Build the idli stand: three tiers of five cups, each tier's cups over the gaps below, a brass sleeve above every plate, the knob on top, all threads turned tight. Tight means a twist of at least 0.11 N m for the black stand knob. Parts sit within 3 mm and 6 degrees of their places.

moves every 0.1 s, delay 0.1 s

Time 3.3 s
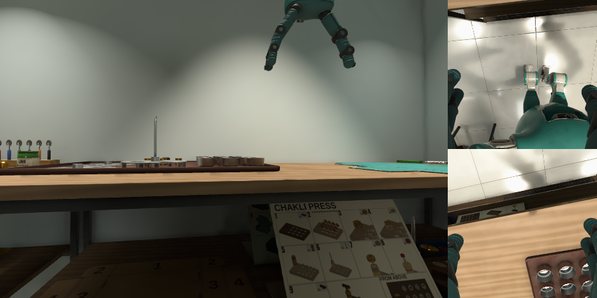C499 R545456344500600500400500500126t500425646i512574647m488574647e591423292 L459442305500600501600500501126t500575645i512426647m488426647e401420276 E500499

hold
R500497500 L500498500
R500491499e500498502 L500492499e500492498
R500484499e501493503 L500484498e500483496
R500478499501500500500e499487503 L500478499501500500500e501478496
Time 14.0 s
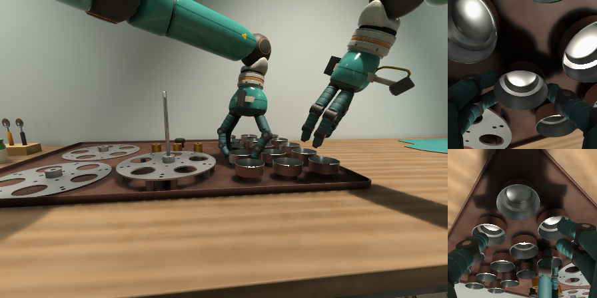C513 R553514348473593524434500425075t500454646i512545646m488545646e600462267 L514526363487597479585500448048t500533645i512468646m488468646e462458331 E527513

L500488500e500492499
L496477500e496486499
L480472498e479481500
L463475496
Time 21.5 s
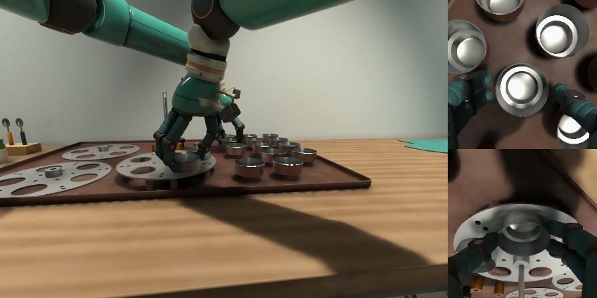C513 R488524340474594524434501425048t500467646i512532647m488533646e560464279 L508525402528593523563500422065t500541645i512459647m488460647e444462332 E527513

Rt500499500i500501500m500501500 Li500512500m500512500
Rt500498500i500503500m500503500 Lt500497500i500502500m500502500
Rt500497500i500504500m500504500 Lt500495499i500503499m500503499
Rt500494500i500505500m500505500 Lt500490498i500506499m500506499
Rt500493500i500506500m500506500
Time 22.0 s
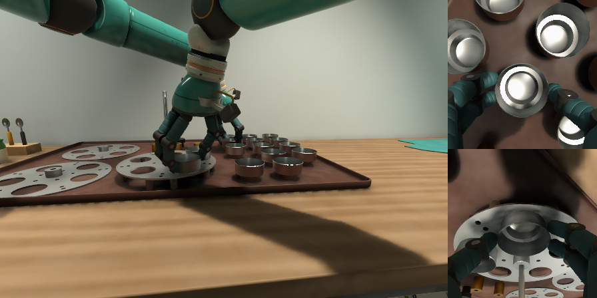C513 R488524340474594524434501425055t500464646i512535647m488536647e560464279 L508526402528593523563500422050t500534645i512467647m488467647e444462332 E527513

R500498500t500495500m500504500 L499498500t500488498i500509499m500509499
R500488500 L496488500m500510498
R504478500499499500500 L489477501i500509498
R521480501499497500500 L473475500
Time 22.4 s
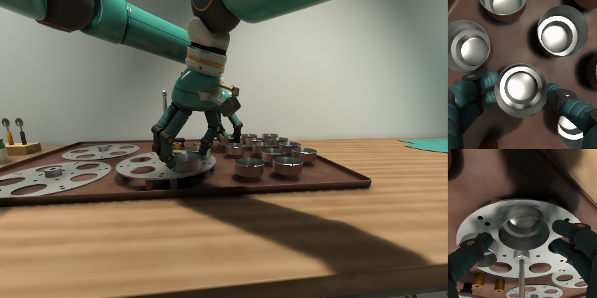C513 R488520340474594523434501425065t500458646i512540647m488540647e560463279 L507522402528593523563500422048t500532645i512467647m488467647e444461331 E527513

R539487504500496500500 L456480498i500509498e464484492
R550494504500495500500 L448486494
R554499504500495501500 L447491489
R555503504500495501500 L449497481
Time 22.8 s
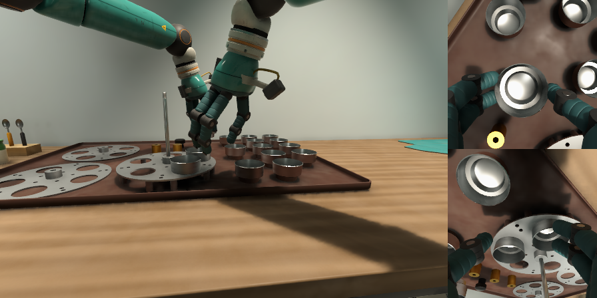C513 R506516342473594521439500421065t500458646i512540647m488540647e572461277 L488515400528593523563501422048t500533645i512468646m488468647e429455328 E527513

R554504504500494501500 L452497474
R554505504500494500500 L457499466499500500500
R552506504500495500500 L464501460
R536508503500496500500 L471503454
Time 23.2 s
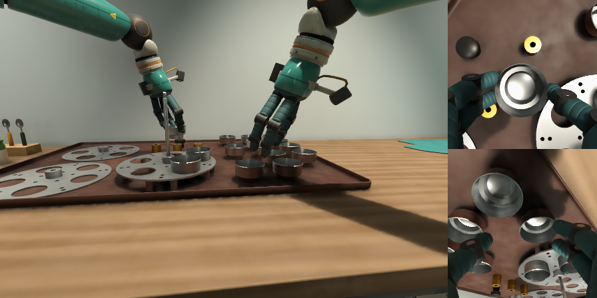C513 R530518344470593519446500416065t500458646i512540647m488540647e589464273 L468514387528593523563501422048t500533645i512468646m488468647e408452317 E527513

R518509501 L478504450
R506505500 L484506447
L490506448
L495507461
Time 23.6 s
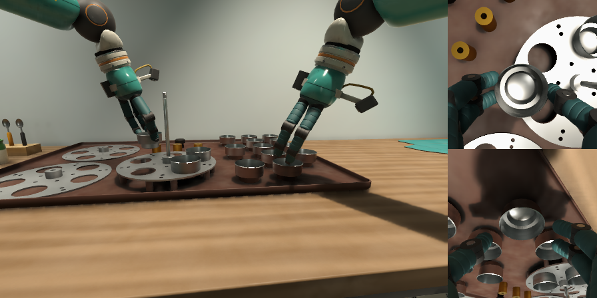C513 R538520344469593518448500414065t500458646i512540647m488540647e594466270 L459516364527593523563501422048t500533645i512468646m488468647e392448301 E527513

L498508477
L500506490
L500502497499501500500
hold
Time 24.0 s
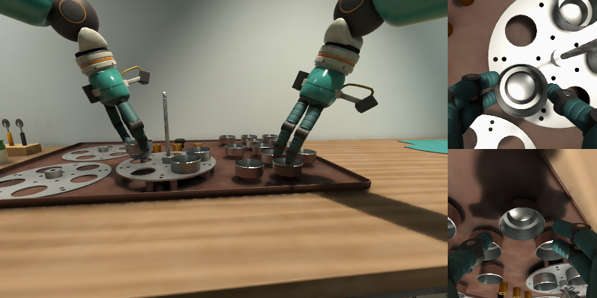C513 R537520344470593518448500415065t500458646i512540647m488540647e594466270 L458519356528593523563501422048t500533645i512468646m488468647e387446294 E527513

hold
hold
R499502501 L501502501
R499505501 L501504500499500501500
R500506501 L500505500
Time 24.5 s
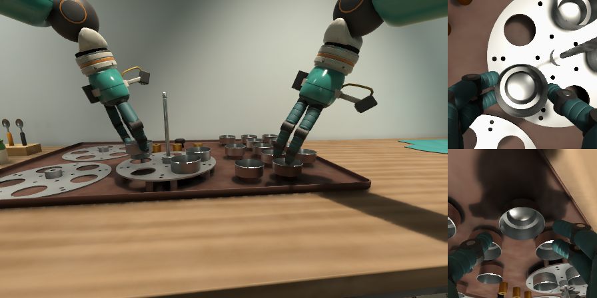C513 R537521344470593518448500415065t500458646i512540647m488540647e594466270 L458519356528593522562500422048t500533645i512468646m488468647e387447295 E527513

R500506500 L500504500
R500506500 L500504500
R500506500 L500505500
R500505500 L500505500
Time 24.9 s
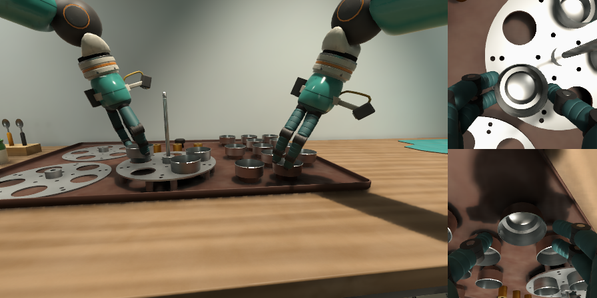C513 R537523344469593518448500415065t500458646i512540647m488540647e594468270 L458521355527594521562500422048t500533645i512468646m488468647e388447296 E527513

R500505500 L500504500
R500505500 L500504500
R500506500 L500504500
hold
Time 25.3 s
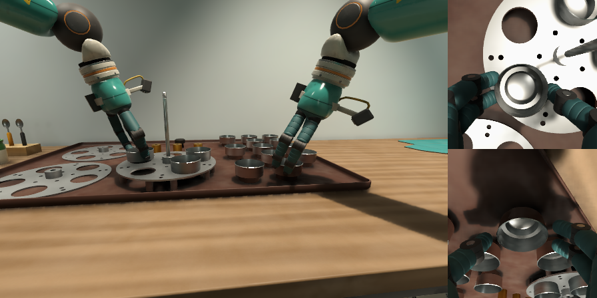C513 R537526344470594518448500415065t500458646i512540647m488540647e593469270 L458523355527594521562500422048t500533645i512468646m488468647e388447296 E527513

hold
hold
R501501501t500507500i500493500m500493500 Lt500493498i500505499m500505499
R501502501t500512500i500488500m500488500 Lt500499500i500501500m500501500
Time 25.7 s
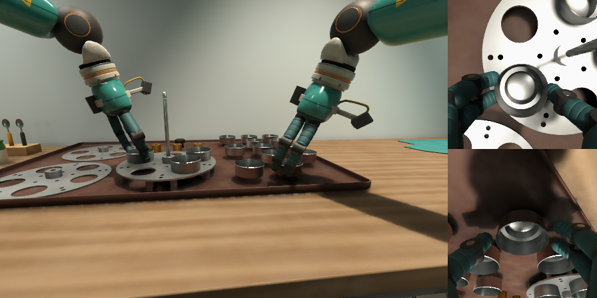C513 R537527344470593518448500415065t500458646i512540647m488540647e593470270 L458524355527594521562500422048t500533645i512468646m488468647e388447296 E527513

Rt500508500i500492500m500492500 Lt500501500i500499500m500499500
Rt500503499i500498499m500498499 Lt500502500i500497500m500497500
Rt500505498i500498499m500497499 Lt500503500i500496500m500496500
Rt500510498i500494499m500493499 Lt500506500i500494500m500494500
Lt500507500i500494500m500494500
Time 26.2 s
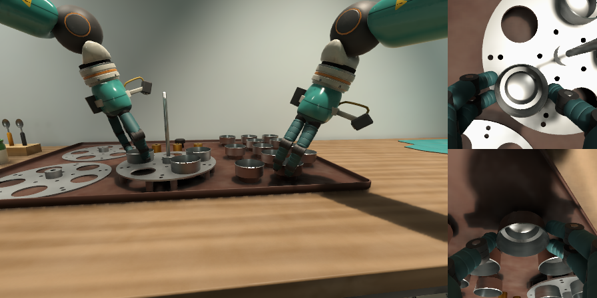C513 R537527345470593518448500415051t500466645i512533646m488534646e593470270 L458524355527594521562500422053t500535645i512465646m488465647e388447296 E527513

R500498500t500511498i500491499m500490499 L500498500
R500488500 L500489500
R498476500 L500480501500500501500t500501500
R490464499500501500500t500511498 L500481509497503504500
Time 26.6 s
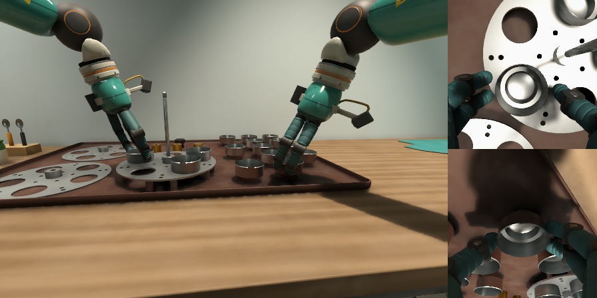C513 R537525345470593518448500415049t500467645i512532646m488533647e593469270 L458522355527594521562500422065t500542645i512460646m488460647e388447296 E527513

R479456498500503500500 L499486518494507508500
R467460497500505500500 L500493523492509511500
R459468496500506500500 L499499524492509512500e528504531
R452476494500507500500 L499501524493510512500e531505531
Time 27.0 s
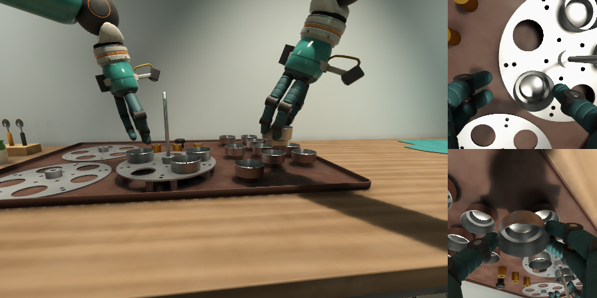C513 R526507344470593520443500418049t500467645i512532646m488533647e586457273 L457516363516598510554500416065t500542645i512460646m488459647e397449307 E527513

R449483494500507500500 L500501525494510513500e532507529
R447490494500507500500 L499504524494509514500e535507528
R446496495500508500500 L500503525495509513500e537506526
R447502495500508500500 L499502525495510514500e539505523
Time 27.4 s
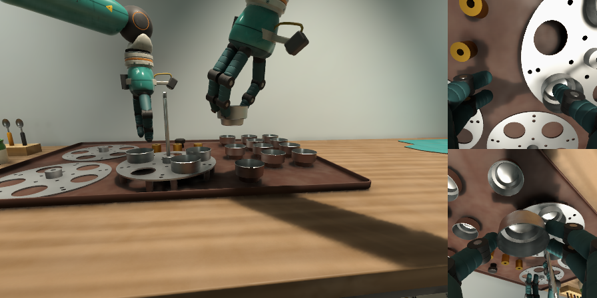C513 R506500341473593523436500423049t500467645i512532646m488533647e575453276 L457516372500600499543500410065t500542645i512460646m488459647e408451317 E527513

R447506494500508500500 L499503524495510514500
R448513494500508501500 L500504524496510514500
R451521495501507501500 L499505524497510514500
R459531496501506500500 L500505524498510514500
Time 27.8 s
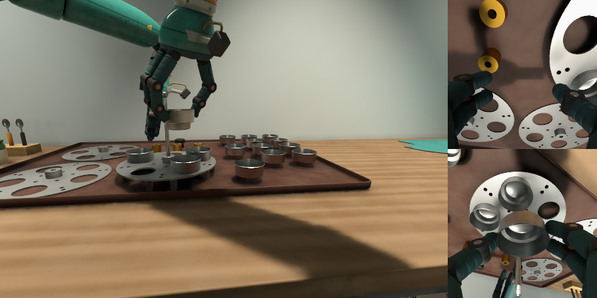C513 R483503339476593526427500432049t500467645i512532646m488533647e555452278 L456518383479597493529499404065t500542645i512460646m488459647e426454326 E527513

R468536497500504500500 L500506523498509514500
R482530498500502500500 L500507516499506510500
R494520500 L500508508500503505500
R499510500
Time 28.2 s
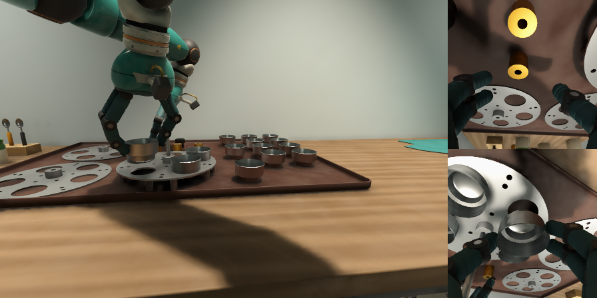C513 R469517337478594528422500437049t500467645i512532646m488533647e542459277 L455520392460591493516499401065t500542645i512460646m488459647e443459331 E527513

hold
hold
hold
L500501501t500496500i500504500m500504500
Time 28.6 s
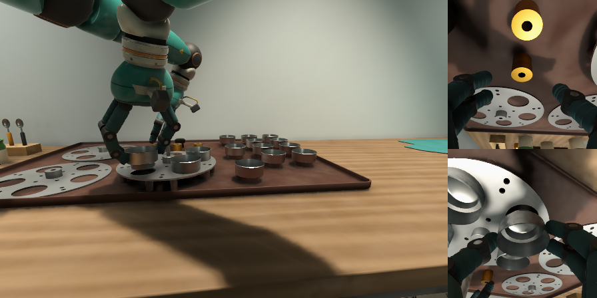C513 R469519338478593528422500437049t500467645i512532646m488533647e542460278 L455521393459591493515500401065t500542645i512460646m488459647e444460331 E527513

R500501501499500501500 L500503501t500488500i500512500m500512500
R499503501 L501505500t500499500i500501500m500501500
R499504501 L501505500t500495500i500504500m500504500
R500504500 L501505500t500497500i500503500m500503500
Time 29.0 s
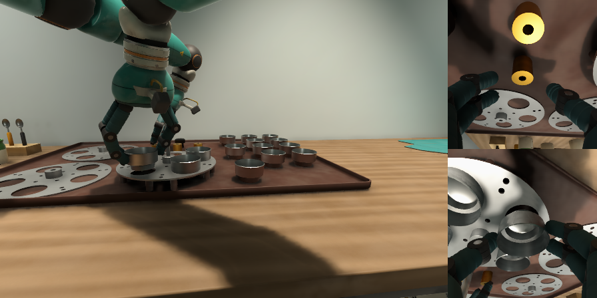C513 R468520338477593527422499437049t500467645i512532646m488533647e541461278 L455523393459591493515500401054t500536646i512465647m488465647e444460331 E527513

R500504500 L500505500t500495500i500505500m500505500
R500504500 L500506500t500495500i500505500m500505500
R500504500 L500506500i500502500m500502500
R500504500 L500506500t500493498i500505499m500505499
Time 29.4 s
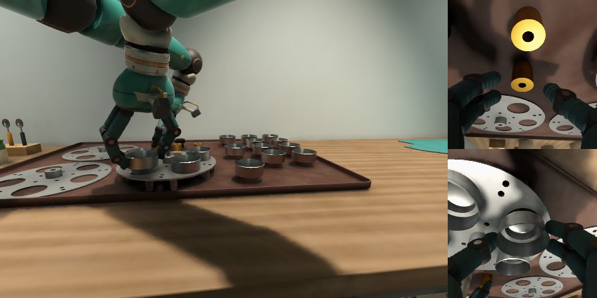C513 R468522338477593527422499437049t500467645i512532646m488533647e541462278 L455525393459591493515500401045t500531646i512469647m488469647e445461331 E527513

R500504500 L500505500t500498500i500502500m500502500
R500504500 L500505500t500501500
R500504500 L500505500t500502501
L500505500
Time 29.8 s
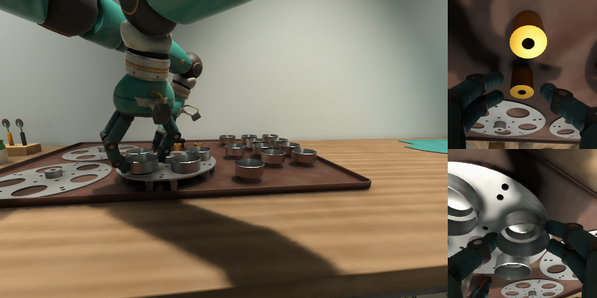C513 R468524338477593527422499437049t500467645i512532646m488533647e541463278 L455528393459591493516500401040t500529645i512472646m488472647e445463331 E527513

R500501500
hold
hold
Rt500509499i500493499m500492499 Lt500496500i500503500m500504500
Rt500503500i500497500m500497500 L500501499t500488500i500512500m500512500
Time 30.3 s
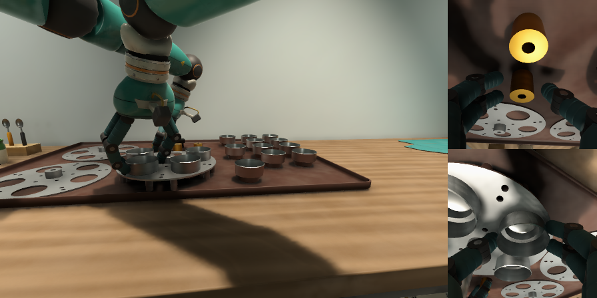C513 R468524338477593527422499437049t500467645i512532646m488533647e541463278 L455528393459591493515500401040t500529646i512472647m488472647e445463332 E527513

Rt500499500i500501500m500501500 Lt500488500i500512500m500512500
Rt500498500i500502500m500502500 Lt500489500i500512500m500512500
Rt500497500i500503500m500503500 Lt500495499i500504499m500504499
Rt500496500i500504500m500504500 Lt500489495i500507497m500508496
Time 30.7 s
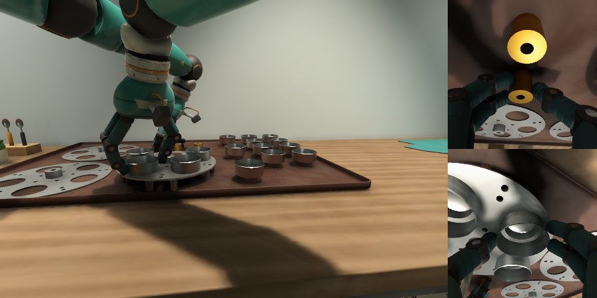C513 R468524338477593527422499437053t500465646i512534647m488535647e541463278 L455529393459591494515500401019t500518646i512483647m488482647e445463331 E527513

Rt500494500i500507500m500506500 Lt500482492i500511495m500513494
R500498500 Lt500485493i500510496
R500489500i500504500 Lt500489495i500507497m500510497
R503479499t500498500 L500498500
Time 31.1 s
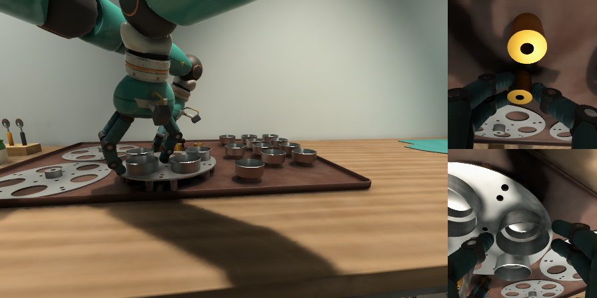C513 R468523338477593527422499437064t500459646i512540647m488540647e541463278 L455529393459591493515500401016t500516645i512484646m488483646e445463331 E527513

R517476497498501499500 L500488499
R532477495496503497500 L501475498
R542481493495503496500 L505461492
R546484492495503496500 L509453483500500501500i500509497m500511496
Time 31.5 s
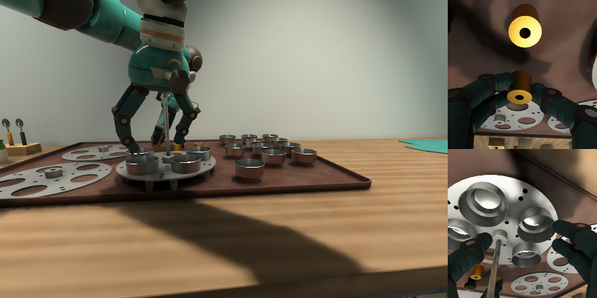C513 R478513336480595524421499439066t500458646i512541647m488541647e548457278 L456521392459591493516500401016t500516645i512483646m488482646e444460331 E527513

R548487492494503496500 L512452476t500487494i500510496m500513495
R548488493494503496500 L515455471t500485494i500511496m500514495
R548488493494503496500 L516459467t500484493i500512496e488473491
R548488492494503496500 L518462464499500500500i500513496m500515495e493467489
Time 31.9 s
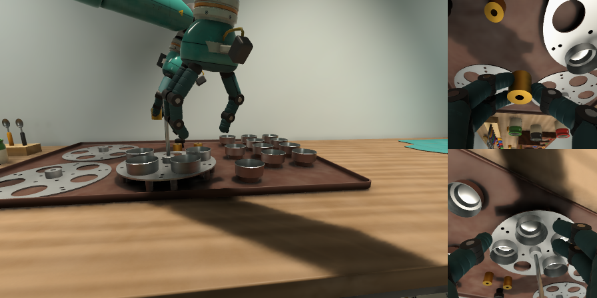C513 R500507333487598517418499443066t500458646i512541647m488541647e564452278 L462501381458591494515501401016t500516644i512484646m488483646e437449328 E527513

R548488492494503496500 L519465461e496464487
R548489493494504496500 L520467459e498465486
R548490493494504496500 L521473457e500467485
R548490493494503496500 L521480458e502473487
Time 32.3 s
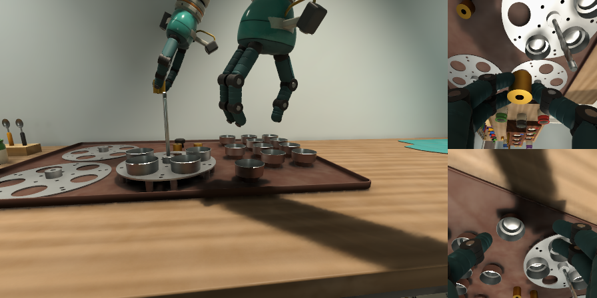C513 R521502329493599509415499448066t500458646i512541647m488541647e578448274 L470486363458591494515501401016t500516644i512484646m488483646e435434323 E527513

R548490492494503496500 L515493471e502486493
R546492493494503496500 L507505486
R532498496496502497500 L503507496
R516503498 L501503499
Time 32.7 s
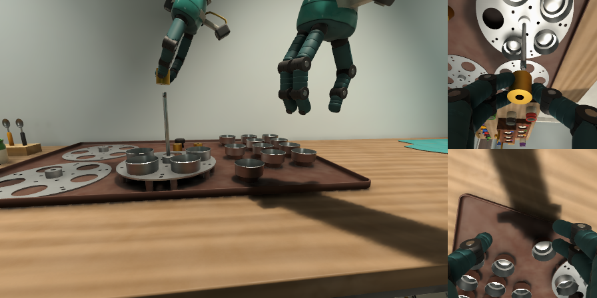C513 R542499326499600501413500452066t500458646i512541647m488541647e589446269 L475484353458590494515500401016t500516644i512484646m488483646e435427319 E527513

R506503499499500499500
hold
hold
L500502500502500497500
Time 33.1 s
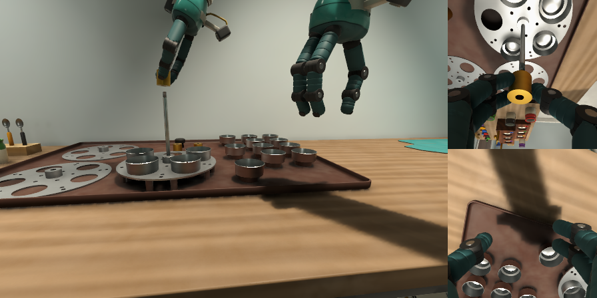C513 R544500326500600500412500452066t500458646i512541647m488541647e591446269 L476484352458591494515500401016t500516644i512484646m488483646e435427320 E527513

L500504499504500494500
L499507498503500495500
L499509499
L500511500
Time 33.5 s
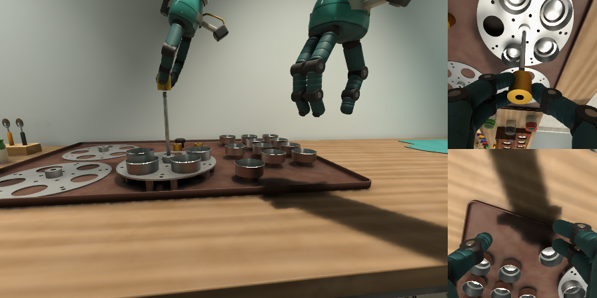C513 R544499326500600500412500452066t500458646i512541647m488541647e591446269 L476487352464593497515503401016t500516644i512484646m488483646e431428319 E527513

L500513500
L500520500
L500527500
L500531500
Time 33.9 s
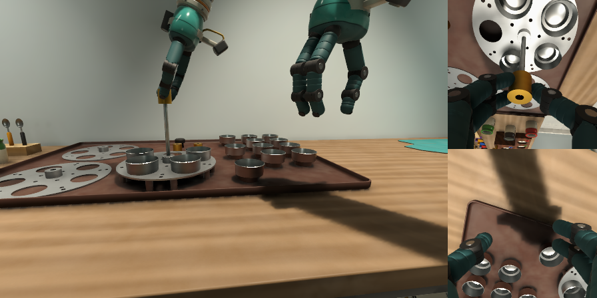C513 R544499326500600500412500452066t500458646i512541647m488541647e591446269 L476495352464593497515503401016t500516644i512484646m488483646e431430320 E527513

L500531500e501508504
L500531500e503507504
L500530499
L500530499
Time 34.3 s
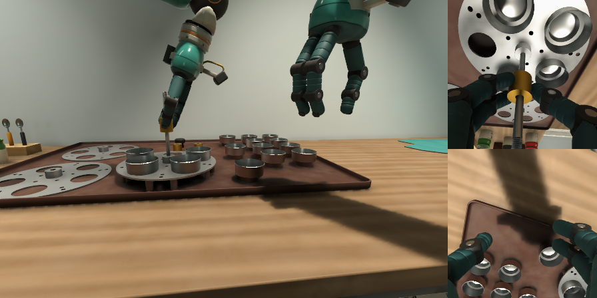C513 R544500326500600500412500452066t500458646i512541647m488541647e591446269 L475509352463593497515503401016t500516644i512484646m488483646e432434322 E527513

L500529500
L499520500
L499510500i500513495m500516494
L500504500
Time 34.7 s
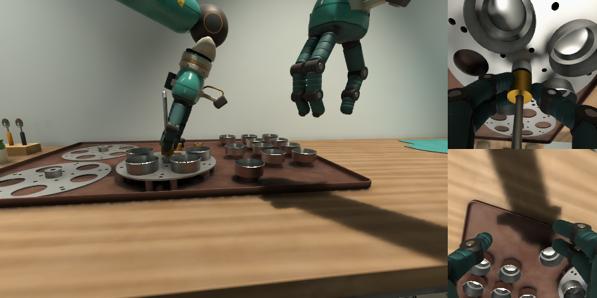C513 R544500326500600500412500452066t500458646i512541647m488541647e591446269 L475519352464593497515503401016t500516644i512484646m488483646e433439324 E527513

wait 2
Lt500492497i500506498m500508497
Lt500499500i500501500m500501500
Lt500501500i500498500m500499500
Lt500502500i500497500m500497500
Lt500503500i500496500m500496500
L500500500t500508500i500491500m500492500
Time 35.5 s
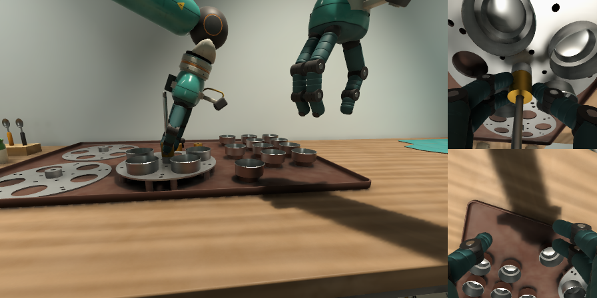C513 R544500326500600500412500452066t500458646i512541647m488541647e591446269 L475520352464593497515503401021t500519645i512482646m488481647e433439325 E527513

Lt500517500i500484500m500484500
Lt500521500i500480500m500481500
hold
hold
